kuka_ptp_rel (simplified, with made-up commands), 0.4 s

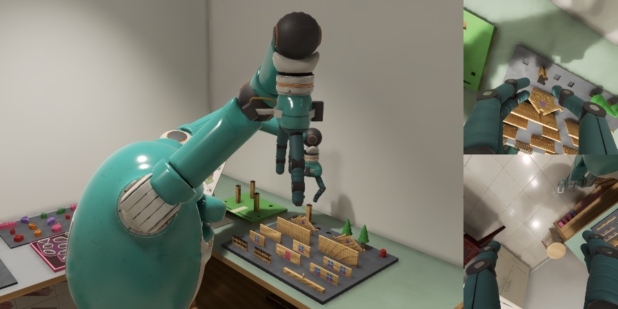R joints 143 16 84 86 49 115 3, 308 -437 524, 0 0 -100, 0 100 0, 126, tips 0 -75 146, 12 74 147, -12 74 147. L joints 94 81 -98 73 -72 73 -18, 507 488 126, -1 1 -100, 90 -44 -1, 34, tips 0 26 145, 12 -25 146, -12 -25 146. Torso joints 472. Base. Camera 200 -1184 789, 1 96 -28, 100 -1 0

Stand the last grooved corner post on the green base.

R: PTP_REL {A1 -0.10, A2 0.10, A3 0.09, A4 -0.17, A5 0.11, A6 0.01, A7 0.11}
L: PTP_REL {A1 -0.49, A2 -0.82, A3 -0.01, A4 -0.68, A5 0.01, A6 -0.43, A7 0.03}
L: GRIP(33.8)
